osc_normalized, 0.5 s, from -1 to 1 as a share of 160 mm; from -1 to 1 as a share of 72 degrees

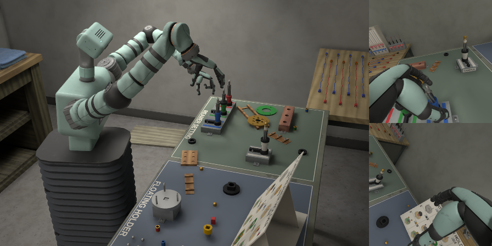R 579 -330 1366, 0 0 -100, 100 0 0, 81, tips 13 -10 103, 18 89 104, 3 90 105. L 549 160 1103, 7 -50 -87, -99 -13 0, 36, tips 13 -6 105, 13 -72 106, 5 -37 62. Base. Camera 648 -1645 1952, -10 87 -49, 99 10 -3

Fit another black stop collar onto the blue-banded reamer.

[0.000, -0.002, -0.001, 0.000, 0.000, 0.000, -1.00, 0.000, 0.000, 0.000, 0.000, 0.000, 0.000, 0.000, 0.000, 0.000, -0.298, -0.462, -0.233, 0.004, -0.004, -0.242, 0.10, 0.000, 0.000, 0.000, 0.000, 0.000, 0.000, 0.000, 0.000, 0.000, 0.000, 0.000, 0.000]
